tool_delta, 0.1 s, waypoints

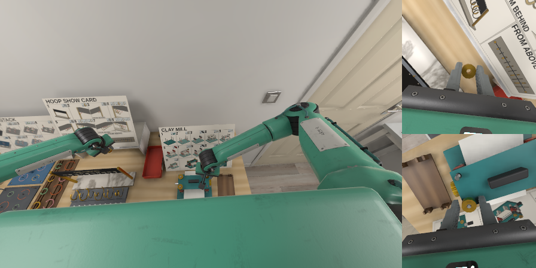R 32 718 232, 0 100 0, -99 0 13, 36. L -512 656 357, -23 94 25, 66 -4 75, 26. Base. Camera 839, 0 82 58, 100 0 0

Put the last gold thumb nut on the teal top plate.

R500500500500500442500 L500500500500500500474 B500500500
